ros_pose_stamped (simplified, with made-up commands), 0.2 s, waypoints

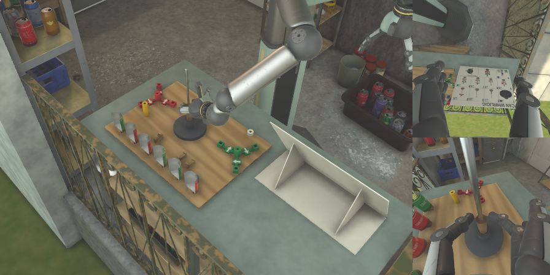R 154 -575 154, -86 -11 -50, -13 99 1, 26, tips 0 -23 144, 23 90 139, 0 21 146, -23 86 141. L 482 -48 448, 0 0 -100, 93 37 0, 126, tips 0 76 145, 23 -74 147, 0 -74 147, -23 -74 147. Camera 1229 -950 1232, -62 25 -75, 38 92 0
right_pose: {position: {x: 0.1545, y: -0.5750, z: 0.1537}, orientation: {x: 0.058, y: -0.865, z: 0.030, w: 0.498}}
right_gripper: {position: 0.0263}
right_thumb: {thumb_x: 0.0000, thumb_y: -0.0227, thumb_z: 0.1442}
right_index: {index_x: 0.0230, index_y: 0.0901, index_z: 0.1391}
right_middle: {middle_x: 0.0000, middle_y: 0.0212, middle_z: 0.1461}
right_ring: {ring_x: -0.0230, ring_y: 0.0860, ring_z: 0.1406}
left_pose: {position: {x: 0.4817, y: -0.0477, z: 0.4482}, orientation: {x: -0.559, y: -0.829, z: -0.001, w: 0.001}}
left_gripper: {position: 0.1261}
left_thumb: {thumb_x: 0.0000, thumb_y: 0.0758, thumb_z: 0.1449}
left_index: {index_x: 0.0230, index_y: -0.0741, index_z: 0.1465}
left_middle: {middle_x: 0.0000, middle_y: -0.0741, middle_z: 0.1465}
left_ring: {ring_x: -0.0230, ring_y: -0.0741, ring_z: 0.1465}

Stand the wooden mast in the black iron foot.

right_pose: {position: {x: 0.1545, y: -0.5750, z: 0.1534}, orientation: {x: 0.058, y: -0.864, z: 0.030, w: 0.499}}
right_gripper: {position: 0.0276}
right_thumb: {thumb_x: 0.0000, thumb_y: -0.0237, thumb_z: 0.1452}
right_index: {index_x: 0.0230, index_y: 0.0994, index_z: 0.1322}
right_middle: {middle_x: 0.0000, middle_y: 0.0216, middle_z: 0.1461}
right_ring: {ring_x: -0.0230, ring_y: 0.0974, ring_z: 0.1332}
left_pose: {position: {x: 0.4817, y: -0.0476, z: 0.4480}, orientation: {x: -0.559, y: -0.829, z: -0.001, w: 0.001}}
